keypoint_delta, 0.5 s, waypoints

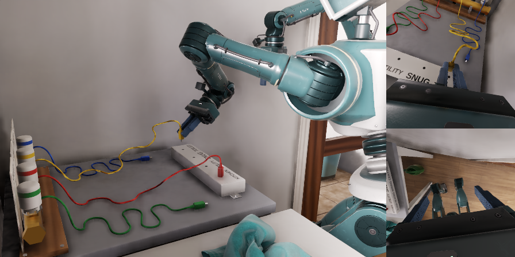R 286 182 1260, 0 100 0, 66 0 75, 110. L -32 320 1065, -64 61 -47, -59 1 81, 13. Base. Camera 418, 0 28 96, 100 0 0

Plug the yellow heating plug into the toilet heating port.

R500500500 L509511514498481482484482503 B500500500
